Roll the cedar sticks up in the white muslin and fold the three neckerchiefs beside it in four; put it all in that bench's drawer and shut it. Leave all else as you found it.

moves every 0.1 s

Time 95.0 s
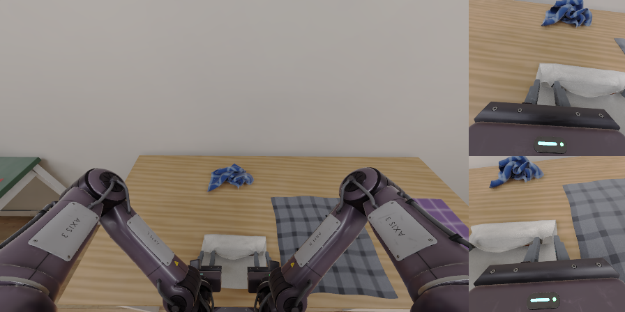C545 R524670297501560580600500499028e574581300 L476670298500560580600500500028e425581301 E500545

R504492494493506504506 L495493493493494496506
R506495499491509505500 L495494500491491494500
R506497504490511507504 L495496504491488493504
R505497507490512508500 L496496506491488492500
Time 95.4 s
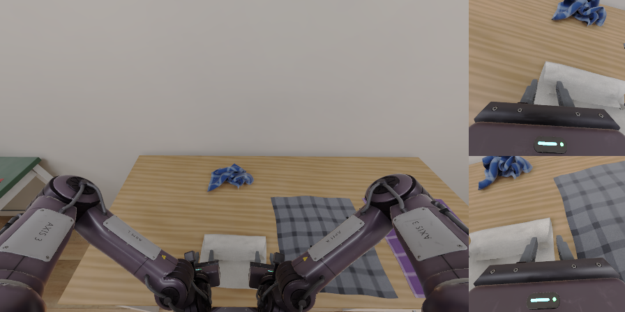C545 R526668297506570571599507485038e588581295 L474668297495570571599493514038e411581295 E500545

R504496506490512508503 L496497506490488492503
R503496506491512508500 L497496506490488492500
R503496506491512508504 L496496506491488493504
R503496505492510506500 L496496505492490494500
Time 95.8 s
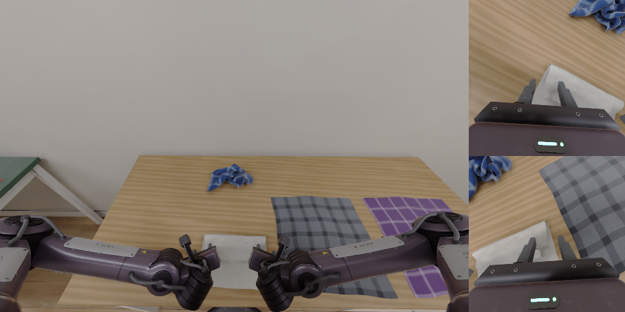C545 R528666300509581558592515465045e606590274 L473666301492581558593485534045e394591275 E500545

R503497505494509505500 L497497504493492494500
R502497505494508505504 L498497505495492494504
R502496506494508505500 L498497506495492495500
R503496506494508505500 L498496505494492495500
